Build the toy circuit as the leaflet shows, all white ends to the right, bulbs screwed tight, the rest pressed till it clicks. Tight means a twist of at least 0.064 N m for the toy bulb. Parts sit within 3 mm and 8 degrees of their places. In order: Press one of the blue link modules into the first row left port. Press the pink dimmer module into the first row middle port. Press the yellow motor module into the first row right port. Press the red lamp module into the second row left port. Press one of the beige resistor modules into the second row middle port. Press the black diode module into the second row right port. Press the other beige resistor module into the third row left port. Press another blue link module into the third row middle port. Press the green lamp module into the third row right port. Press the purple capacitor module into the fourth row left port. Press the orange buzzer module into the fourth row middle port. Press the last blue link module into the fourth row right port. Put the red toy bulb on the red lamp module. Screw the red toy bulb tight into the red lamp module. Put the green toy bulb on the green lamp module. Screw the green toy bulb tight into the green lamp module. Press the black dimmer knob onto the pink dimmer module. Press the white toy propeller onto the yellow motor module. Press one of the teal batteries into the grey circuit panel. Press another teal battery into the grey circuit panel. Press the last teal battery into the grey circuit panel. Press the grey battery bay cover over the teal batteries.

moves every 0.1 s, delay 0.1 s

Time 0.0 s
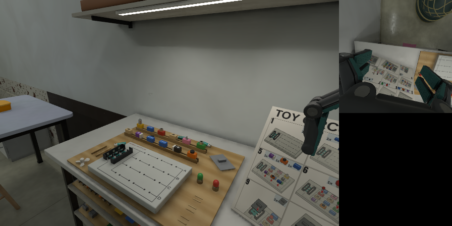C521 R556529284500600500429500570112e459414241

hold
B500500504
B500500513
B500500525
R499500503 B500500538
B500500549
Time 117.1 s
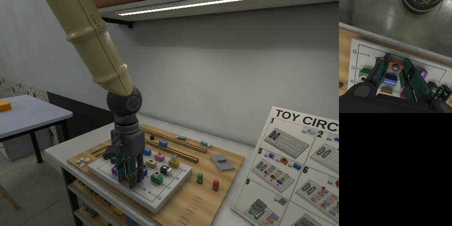C521 R474590354500600499417501556033e433425316

hold
hold
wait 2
R499498500
R499495500
R499490500e493494496
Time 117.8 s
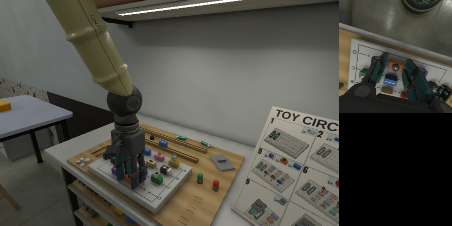C521 R474590354500600499418501557046e433425316

R500485500e490492495
R501479503e489489492
R503476508e488489492
R509476520e488496499
R514480532e492504507
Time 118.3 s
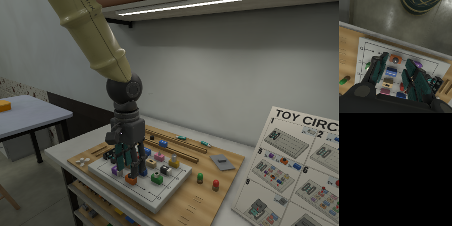C521 R475580356500600499418501557046e428420312

R518490541e499512515
R519499543e504519520
R519504543e507523522
R519507542e509525522
R519509542e511527522
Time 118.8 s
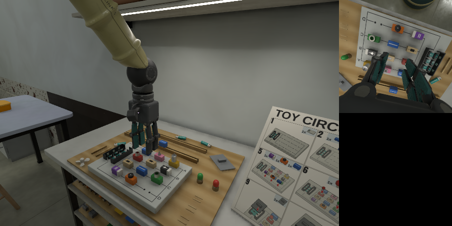C521 R484576378500600498418501557046e427428321

R519512542e512529522
R518514542e512532522
R517515540e512533520
R514513533e511528516
R511510525e509522512
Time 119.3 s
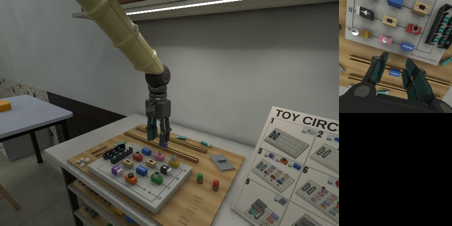C521 R493582401500600498418502557046e433445333

R507507516e506514507
R504505509e505508503
R502502504e502503501
Re500501501
hold
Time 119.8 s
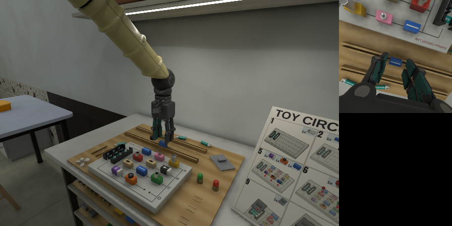C521 R496586409500600498418501557046e436453338

hold
hold
R500504500
R500509500
R499512500
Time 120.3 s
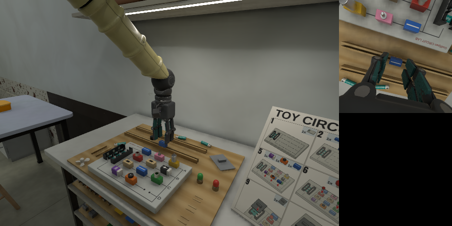C521 R496587409500600499418501557046e436453338

R499511500
R500508500
R500504500
R499502500
R499500500500500500478
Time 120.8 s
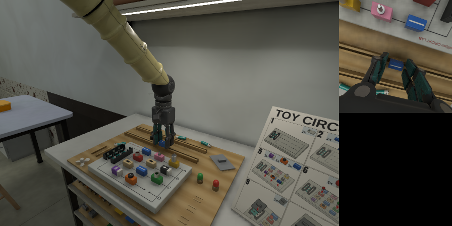C521 R496592410500600498418501557046e437456339

hold
hold
hold
hold
hold
